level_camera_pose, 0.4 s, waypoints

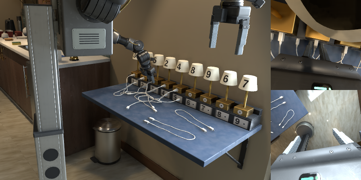R 281 112 751, 0 100 0, 35 0 -94, 110. L 135 510 1674, 34 89 29, 65 0 -76, 25. Base. Camera 604, 1 33 94, 100 -3 0
R570528438500600500535500406110 L534627668534589529565500424025 B500500500

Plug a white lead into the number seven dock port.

L515610640549586515530500405025
